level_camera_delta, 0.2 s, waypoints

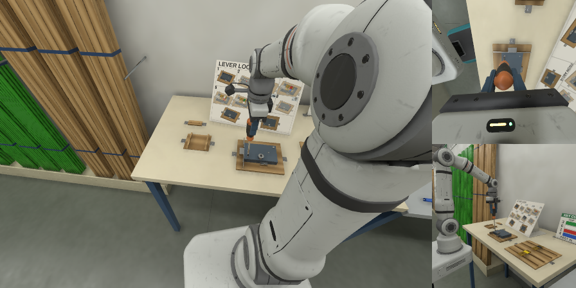R 128 421 451, 1 100 1, 2 -1 100, 33. Base. Camera 1506, 0 75 66, 100 0 0

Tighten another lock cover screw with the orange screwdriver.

R501501498500464500491 B500500500
